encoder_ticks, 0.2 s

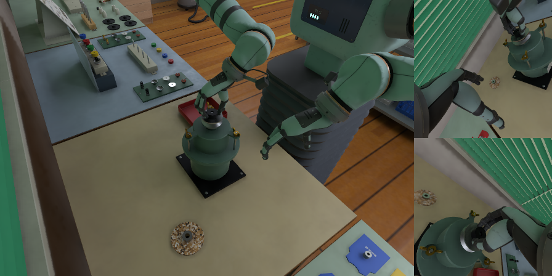R joints 92 26 -89 100 92 -110 154, 463 1 242, 0 0 -100, 93 -38 0, 23, tips 13 22 104, 20 57 105, 5 57 105. L joints 74 84 -79 132 72 -60 76, 417 219 277, 0 0 -100, -94 34 0, 81, tips 13 10 103, 20 -89 104, 5 -89 105. Torso joints 355. Base. Camera 761 421 686, -38 -57 -73, -84 54 2
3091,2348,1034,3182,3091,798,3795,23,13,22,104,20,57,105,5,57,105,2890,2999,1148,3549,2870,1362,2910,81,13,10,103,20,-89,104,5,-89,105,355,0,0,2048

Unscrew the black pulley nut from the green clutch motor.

3076,2365,1047,3200,3050,826,3729,6,16,48,94,18,44,101,4,44,100,2890,2998,1148,3549,2870,1360,2911,81,13,10,103,20,-89,104,5,-90,105,355,0,0,2048
